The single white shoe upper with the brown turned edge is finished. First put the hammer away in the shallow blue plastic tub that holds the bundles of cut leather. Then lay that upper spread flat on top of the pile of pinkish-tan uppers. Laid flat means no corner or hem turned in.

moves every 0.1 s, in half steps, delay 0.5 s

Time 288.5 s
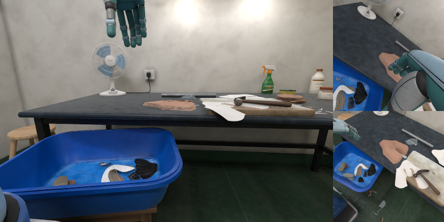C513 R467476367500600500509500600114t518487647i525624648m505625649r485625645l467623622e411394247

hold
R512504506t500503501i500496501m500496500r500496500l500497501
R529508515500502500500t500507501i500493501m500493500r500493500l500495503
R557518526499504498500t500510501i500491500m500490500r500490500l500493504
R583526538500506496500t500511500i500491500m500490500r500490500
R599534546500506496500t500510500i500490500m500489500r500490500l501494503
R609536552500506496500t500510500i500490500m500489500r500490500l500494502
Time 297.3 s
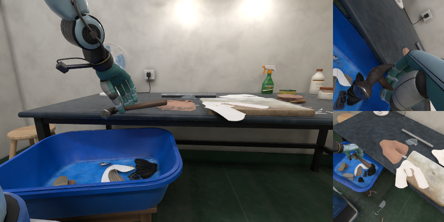C513 R457533380534594504486500599010t522546645i524575649m505573648r485569644l467572630e429398276

R464616490502492504500
R472610493502492504500
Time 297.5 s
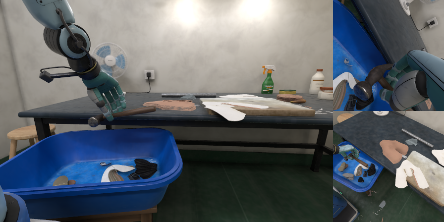C513 R448539378534594507480500598010t522546645i524575649m505573648r485569644l467572630e429400276

R480594496502494504500e497564555
R486572498501494502500e497552546
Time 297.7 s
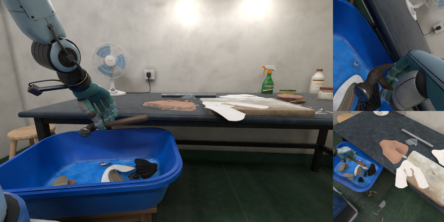C513 R441548376534594508475500597010t522546645i525574649m505573648r485570644l467572630e429405278

R491542500e500532527
R496518500
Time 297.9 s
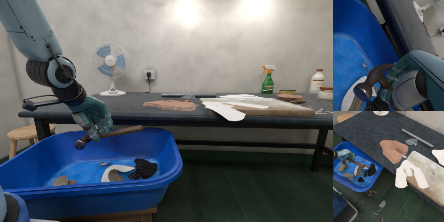C513 R437558374533594509473501596010t522546645i525574649m505573648r485570644l467572630e429410284

hold
hold
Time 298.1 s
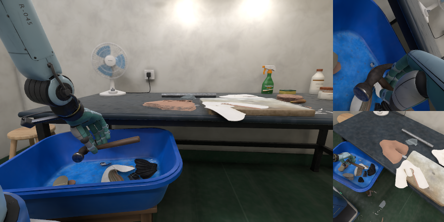C513 R434568374533594510470501595010t522546645i525574649m505573648r485570644l467572630e429417290

hold
R500518500
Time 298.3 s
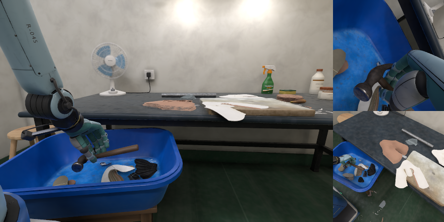C513 R433576373532594510469500595010t522546645i525574649m505573648r485570644l467572630e429422294

R500540500
R499564498501502502500
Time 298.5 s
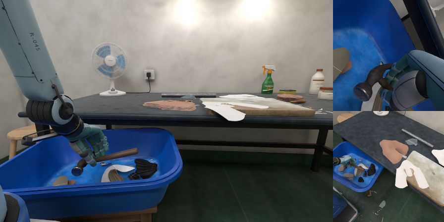C513 R432578373532594511468500595010t522546645i525574649m505573648r485570644l467572630e429423296

R500570500501502502500e499546580
R499572498e498546585
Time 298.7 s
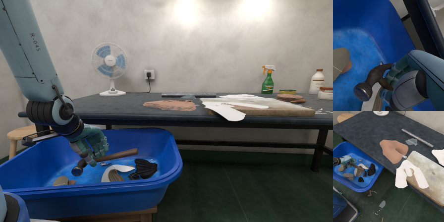C513 R432579373532594511468500595010t522546645i525574649m505573648r485570644l467572630e429423296

R500564500e498544583
R500548500e499536563
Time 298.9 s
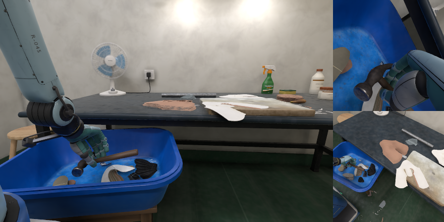C513 R432580373532594511468500595010t522546645i525574649m505573648r485570644l467572630e429424297

R500534500e499526549
R499518498
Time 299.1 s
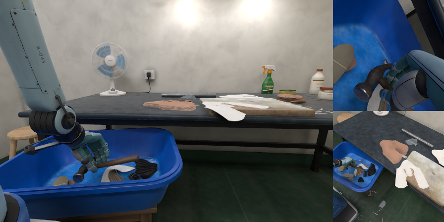C513 R432587373532594511468500595010t522546646i525574649m505573648r485570644l467572630e429428301

hold
hold
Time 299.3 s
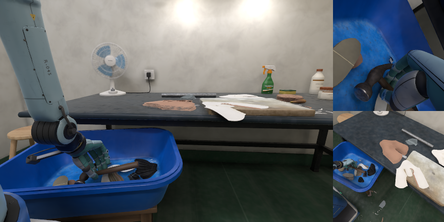C513 R432593373532594510469500595010t522546645i525574649m505573648r485570644l467572630e428432310

hold
R500504500500500500500t499517493i499487495m500495498r501498500
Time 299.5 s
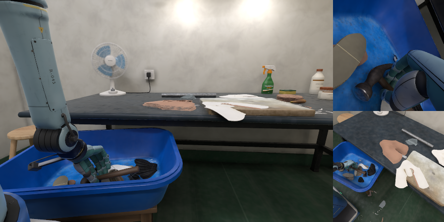C513 R432598373532594510469500595010t522546645i525574649m505573648r485570644l467572630e428435316

Rt500499500i500499500m500499500r500499500
Ri500501500m500501500r500501500l500501500
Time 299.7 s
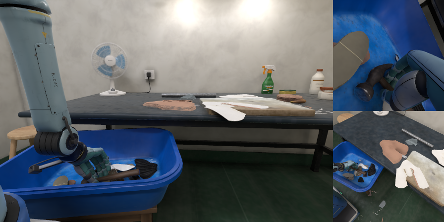C513 R432599373532594511469500595010t521546645i525574649m505574648r485570644l467572630e428437319

hold
Rt500501500i500501500m500502500r500502500l500502500
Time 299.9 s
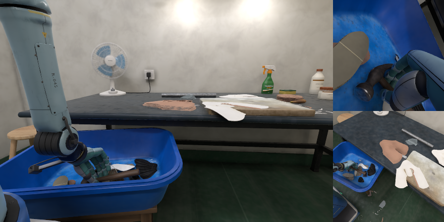C513 R432599373532594511469500595010t521546645i525574649m505574648r485570644l467572630e428437319

Rt500500499i500502500m500502500l500502500
Rt500496500i500506500m500506501r500505500l500506500
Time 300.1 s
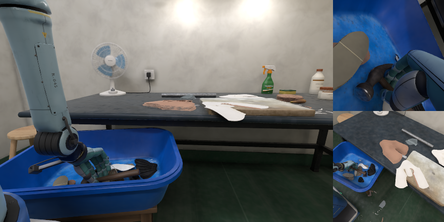C513 R432599373532594511469500595011t521546646i525574649m505574648r485571645l467572630e428437319

Rt498487501i500510500m500511501r500511500l500511500
Rt497482502i500514500m500517501r500512500l500512500
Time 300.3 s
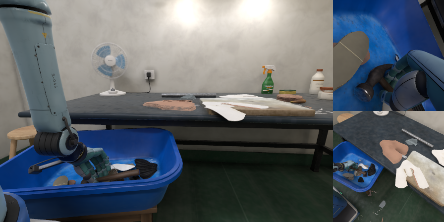C513 R432599374532594511469500595013t521543646i525575649m505574648r485571645l467573630e428437319

Rt498483502i500516500m500520501r500512500l500513500
Rt498488501i500516499m500520500r500510500l500510500
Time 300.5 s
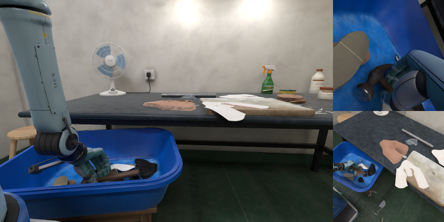C513 R432599373532594511469500595014t521543646i525576649m505575648r485572645l467574630e428437319

Rm500514500r500507500
Rt499495500i500507499m500501500
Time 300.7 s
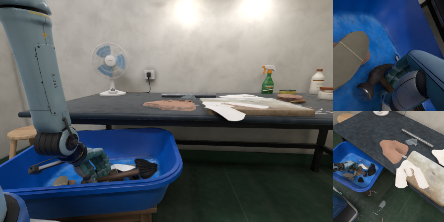C513 R432599373532594511469500595018t521541646i525578649m505577648r485575645l467578630e428437319

Rt499496501i500502500m500492501
Rt499496500i501500500m500490500
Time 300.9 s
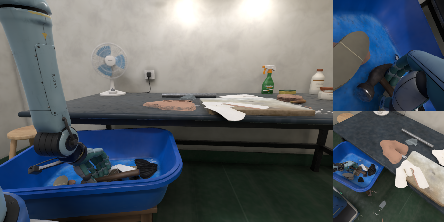C513 R432599373532594511469500595040t519529647i525587649m505587648r485584645l467586630e428437319

Ri501498500m500493500
Rt501500500i500497501m500502500
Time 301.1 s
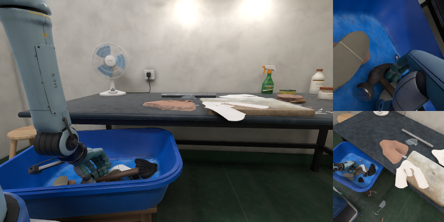C513 R432599373532594511469500595058t518523648i525597649m505600649r485590645l467593630e428437319

Ri500495501
Ri500495501
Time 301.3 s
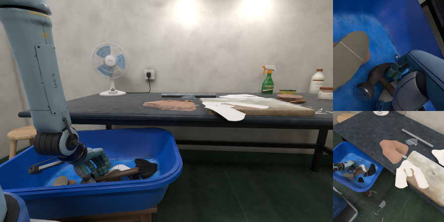C513 R432599373532594511469500595061t518521648i525600648m505601649r485592645l467594630e428437319

Rt500501500i500495500m500502500
Rt500507499i500497500m500498500
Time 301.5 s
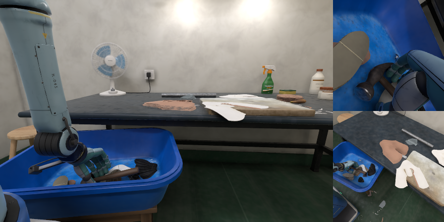C513 R432599373532594511469500595061t517519648i525600648m505594649r485592645l467594630e428437319

Rt501518497i500492499m500494499
Rt502527494i500487498m500491498
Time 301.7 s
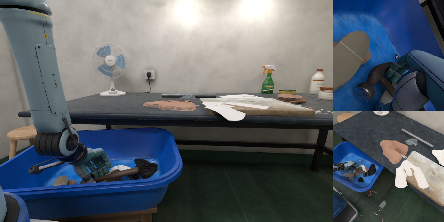C513 R432600373532594511469500595060t518518648i525598649m505595649r485592645l467594630e428437320

Rt499493501i500499500m500497500
Rm500500501
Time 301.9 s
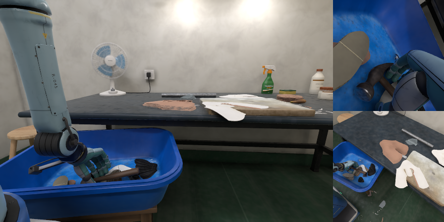C513 R432599373532594511469500595059t518519648i525595649m505597649r485592645l467594630e428437319

Ri500507501
R500488500i501505501
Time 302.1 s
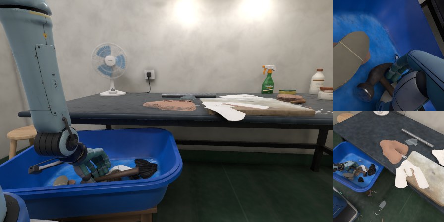C513 R432599373532594511469500595054t518523648i525594649m505597649r485592645l467594630e428437319

R500466500
R500434500i500501500
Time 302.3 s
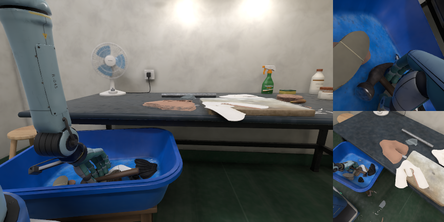C513 R432600373532594511469500595030t519540644i525585648m505590648r485592645l467594630e428437319

R500406500i500499500
R500394500501504506500
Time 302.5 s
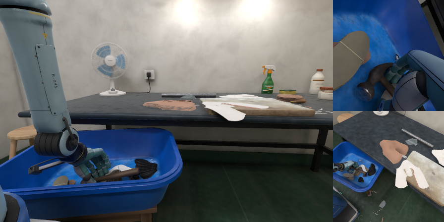C513 R432600373532594511469500595049t518523648i525589649m505592649r485592645l467594630e428437319

R503398501502512519500
R506414499505518529500
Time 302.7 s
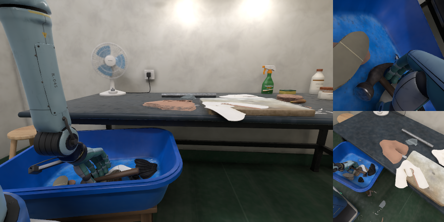C513 R432599373532594511469500595054t517520648i525592649m505592649r485592645l467594630e428437319

R509434500507524534500
R519448498510526535500
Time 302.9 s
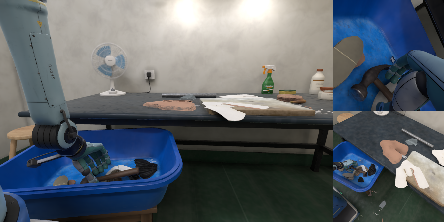C513 R432592373532594511469500595055t517520648i525592649m505592649r485592645l467594630e428433316

R534452497516526532500
R558454492518524529500
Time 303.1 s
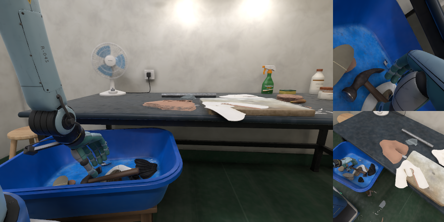C513 R432582373530595511470498595054t517520648i525592649m505592649r485592645l467594630e429425308

R583456489521522521500
R604460486523518516500
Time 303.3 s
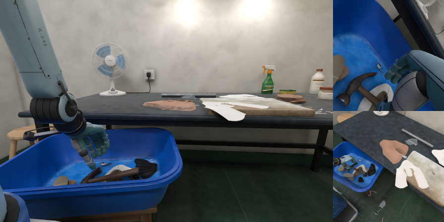C513 R432575373521597511476494597054t517520648i525592649m505592649r485592645l467594630e430420300

R615466485523514507500
R619470485521510503500
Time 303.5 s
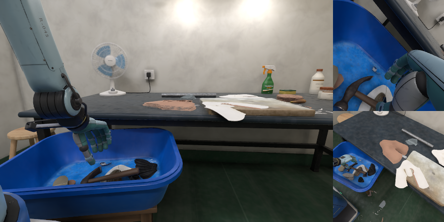C513 R433571373511598513485488598054t517520648i525592649m505592649r485592645l467594630e431417295

R622474486521508499500
R626476484521506499500
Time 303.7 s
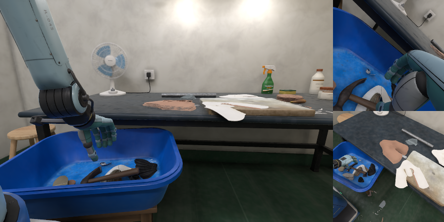C513 R439566373504598519494481598054t517520648i525592649m505592649r485592645l467594630e433415292

R627476483525504497500
R631476482528500498500
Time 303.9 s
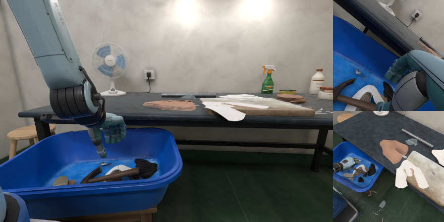C513 R448563372500597526500474597054t517520648i525592649m505592649r485592645l467594630e435414291

R633478481530498497500e589532500
R635480480530496499500e598542497
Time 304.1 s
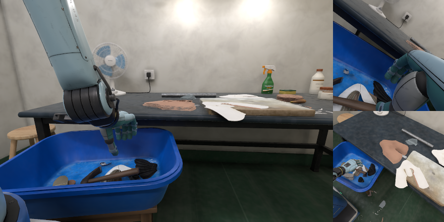C513 R459560371500595533503467595054t517520648i525592649m505592649r485592645l467594630e439414291

R635480480533494500500
R635482480535490499500
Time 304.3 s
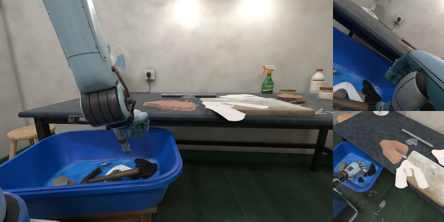C513 R470557370501592539504461592054t517520648i525592649m505592649r485592645l467594630e444414292

R635484480538488500500
R635486480540486501500
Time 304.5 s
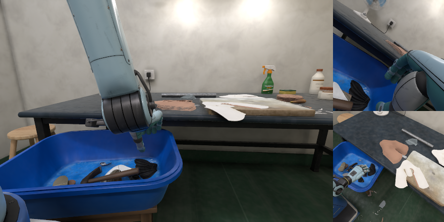C513 R482555369502588547504453588054t517520648i525592649m505592649r485592645l467594630e452416293

R637486481541484503500
R635488482541484503500
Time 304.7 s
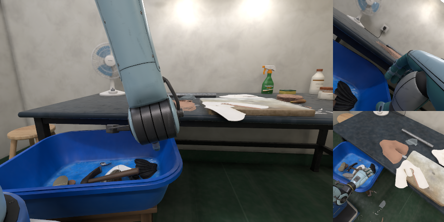C513 R494553367501583556502444583054t517520648i525592649m505592649r485592645l467594630e460419292

R636486488539486503500
R635486495535488503500
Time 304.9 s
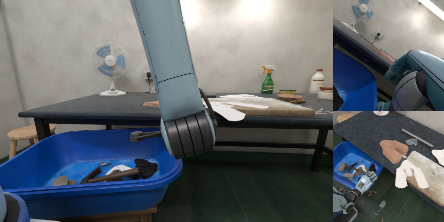C513 R506551366499576565499435576054t517520648i525592649m505592649r485592645l467594630e471424292

R630484507529490504500
R620484514521492503500
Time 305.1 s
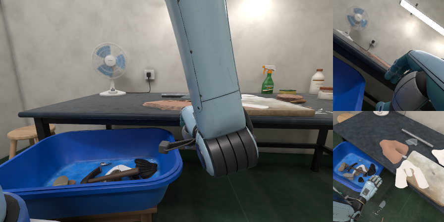C513 R517549364496568574496426567054t517520648i525592649m505592649r485592645l467594630e482430291

R599484521
R576486524
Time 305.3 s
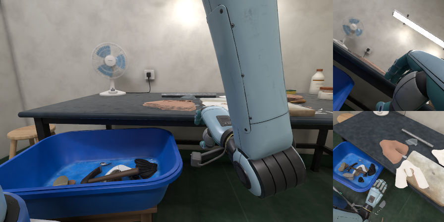C513 R529547363491558581494418557054t517520648i525592649m505592649r485592645l467594630e493438290

R543488520
R519494511
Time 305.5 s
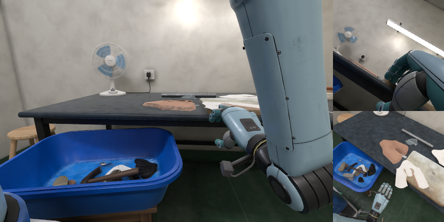C513 R541545362487549586493413548054t517520648i525592649m505592649r485592645l467594630e503446289

hold
hold
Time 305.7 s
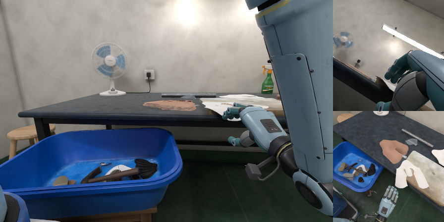C513 R552544364484543589492410543054t517520648i525592649m505592649r485592645l467594630e511453290

hold
hold
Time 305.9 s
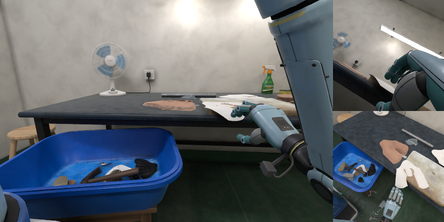C513 R558542365483543589492409542054t517520648i525592649m505592649r485592645l467594630e514456291

hold
R496500520t501504500i500496500m500497500r500496500l500497500
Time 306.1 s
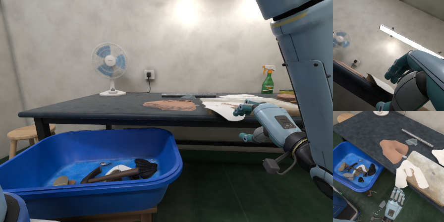C513 R559542366484542589492409542054t517520648i525592649m505592649r485592645l467594630e515456292

R492500539t501505500i500495500m500495500r500495500l500496500
R488500559t500505500i500494500m500495500r500495500l500496500
R489500565t500505500i500494500m500495500r500495500l500495500
R487498566t500504500i500494500m500495500r500495500l500495500
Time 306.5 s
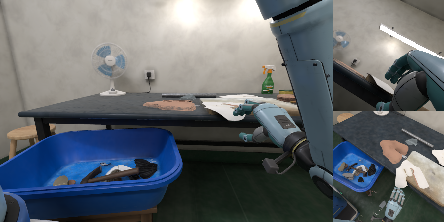C513 R559542366484542589492409542054t517520648i525592649m505592649r485592645l467594630e515456292

R489496561t500504500i500494500m500495500r500495500l500495500
R491490546t500504500i500494500m500495500r500495500l500495500
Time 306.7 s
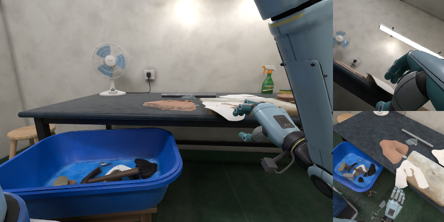C513 R559542368484542589492409542051t518521648i525589649m505590649r485590645l467593630e515456292

R495484531t500505500i500494500m500495500r500495500l500495500
R497478517t500505500i500494500m500495500r500495500l500495500
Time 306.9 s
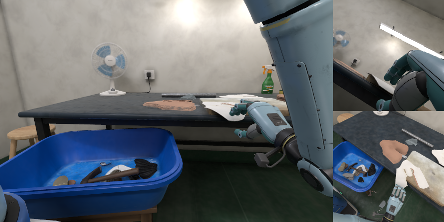C513 R558542374484543589492410542044t518524648i525586649m505587649r485587645l467590630e514456295

R499478512t500505500i500494500m500495500r500495500l500495500e486492502
R497480508t500505500i500494500m500495500r500495500l500495500
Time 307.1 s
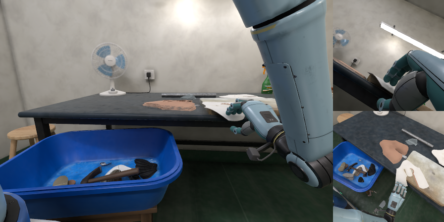C513 R557542379484543589492410542038t518527648i525582649m505583649r485584645l467586630e514456299

R498484505t500505500i500494500m500495500r500495500l500494500
Rt500505500i500494500m500495500r500494500l500494500
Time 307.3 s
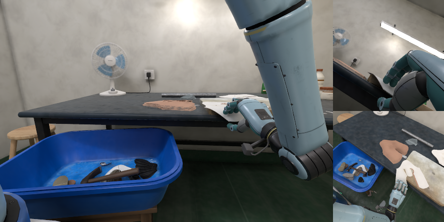C513 R556541384484543589492410542032t518529648i525578649m505580649r485580645l467583630e513456301

Rt500505500i500494500m500495500r500494500l501494500
R500498500t500505500i500493500m500495500r500494500l501494500
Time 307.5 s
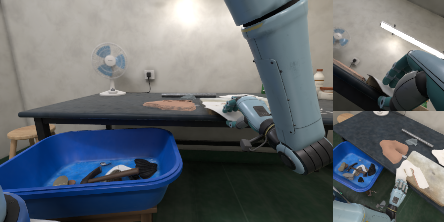C513 R556539385484543589492410542025t518533648i525574650m505577649r485577645l467580630e512454302

Rt500506500i500493500m500495500r500494500l500494500
Rt500506500i500492499m500495500r500494500l500494500
